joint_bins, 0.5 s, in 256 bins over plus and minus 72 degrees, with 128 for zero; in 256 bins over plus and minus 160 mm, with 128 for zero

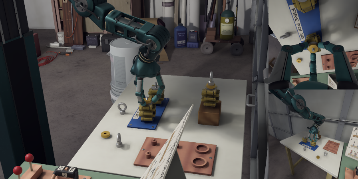R joints 2 43 32 17 -112 27, 523 17 91, 0 0 -100, 89 -47 0, 34, tips 0 -25 153, 22 13 153, -22 13 152. Torso joints 809. Base. Camera 1071 -977 647, -47 78 -42, 87 49 -5

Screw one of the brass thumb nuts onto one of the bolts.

114 123 138 65 128 29 58 128 128 128 128 128 128 128 128 128 128 128 128 128
